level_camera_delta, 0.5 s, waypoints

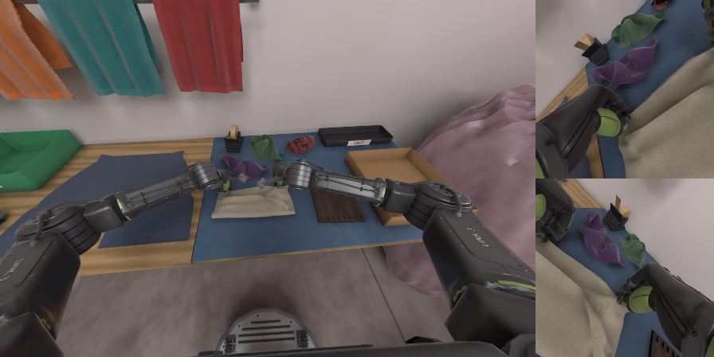R 40 517 466, -3 99 17, -26 -17 95, 0, tips 15 41 125, 23 50 125, 4 50 126, -13 47 122, -28 49 109. L -159 550 456, 0 100 1, -2 1 -100, 0, tips 16 -45 122, 21 -57 125, 4 -54 124, -13 -52 122, -27 -54 109. Base. Head -3 46. Camera 1344, 0 72 69, 100 0 0

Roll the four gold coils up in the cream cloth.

R499501501t502523491i497489496m501495497r500500500l500501500 L500484492505500502500t501488495i500511497m500504499r500500500l500500500 B500500500
